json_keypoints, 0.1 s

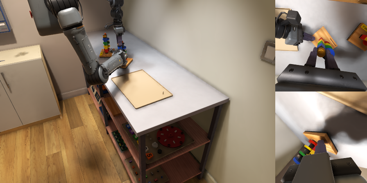R 408 116 41, 36 65 -67, -73 -25 -64, 0. L 414 171 185, 0 -1 -100, 9 100 -1, 29. Base. Camera -45 -1137 686, 34 75 -57, 90 -43 -3
{"right": {"points": [364.6, 37.7, 120.5, 414.9, 118.8, 47.1, 400.4, 113.8, 34.3]}, "left": {"points": [413.3, 172.2, 304.7, 416.0, 195.7, 184.5, 411.4, 147.1, 184.8]}, "base": [0.0, 0.0, 0.000]}

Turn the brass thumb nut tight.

{"right": {"points": [365.0, 38.3, 116.2, 415.0, 119.0, 42.2, 400.3, 113.8, 29.4]}, "left": {"points": [413.4, 172.2, 304.7, 415.9, 181.2, 184.6, 411.7, 161.6, 184.7]}, "base": [0.0, -0.1, 0.000]}
